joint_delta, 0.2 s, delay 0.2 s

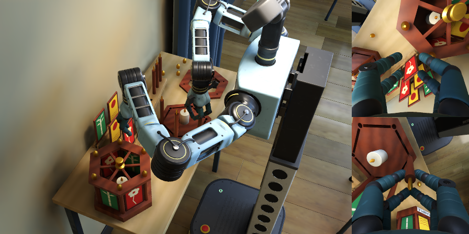R joints 105 4 -98 119 -81 77 139, 251 58 164, 0 0 -100, -90 44 0, 10, tips 19 -13 130, 19 13 131, -19 6 128, -19 -6 128. L joints 117 70 -105 119 -77 95 92, 404 279 246, 0 0 -100, 72 69 0, 27, tips 18 22 131, 19 -22 131, -19 -22 131, -19 22 131. Torso joints 696. Base. Camera -65 1085 1285, 25 -64 -73, -92 -39 2

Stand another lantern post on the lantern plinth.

R491496484500483488504490t500511496i500484493m500491496r500509496 L500500500500500500500501t500500500i500500500m500500500r500500500 B500500500
